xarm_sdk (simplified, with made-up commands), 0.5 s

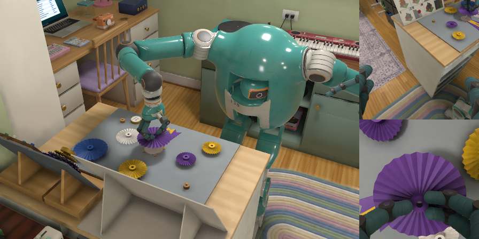R 491 -240 907, 1 0 -100, 89 -46 1, 14, tips 0 -17 129, 12 14 131, -12 15 131. L 233 364 1083, 64 -45 -63, -63 -78 -8, 126, tips 0 75 145, 12 -74 147, -12 -74 147. Base. Camera 1407 337 1747, -73 -37 -58, -46 89 0
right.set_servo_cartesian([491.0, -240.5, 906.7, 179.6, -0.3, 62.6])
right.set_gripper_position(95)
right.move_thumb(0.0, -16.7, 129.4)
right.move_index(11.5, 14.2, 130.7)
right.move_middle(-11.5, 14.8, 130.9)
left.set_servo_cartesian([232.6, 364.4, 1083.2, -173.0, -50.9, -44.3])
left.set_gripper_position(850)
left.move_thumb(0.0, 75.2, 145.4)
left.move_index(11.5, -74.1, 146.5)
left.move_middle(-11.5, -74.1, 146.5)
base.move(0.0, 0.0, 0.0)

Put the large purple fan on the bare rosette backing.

right.set_servo_cartesian([487.4, -247.3, 899.7, 179.9, 0.1, 62.6])
right.set_gripper_position(0)
right.move_thumb(0.0, -12.6, 127.4)
right.move_index(11.5, 10.2, 128.7)
right.move_middle(-11.5, 9.8, 128.9)
left.set_servo_cartesian([232.8, 364.6, 1083.0, -173.0, -50.8, -44.2])
base.move(0.0, -0.1, 0.0)
